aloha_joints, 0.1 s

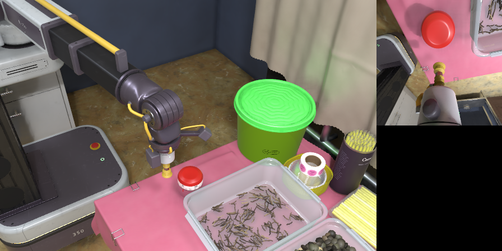R joints 77 89 97 153 0 -89 -77, 210 -712 80, 0 0 -100, 0 -100 0, 40. Torso joints 506. Camera -32 -1232 730, 38 65 -66, 86 -50 0
[1.350, 1.554, 0.097, 0.153, 0.003, -1.552, -1.350, 1.00, 0.506]

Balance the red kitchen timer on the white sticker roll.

[1.308, 1.554, 0.104, 0.159, -0.003, -1.547, -1.308, 1.00, 0.506]
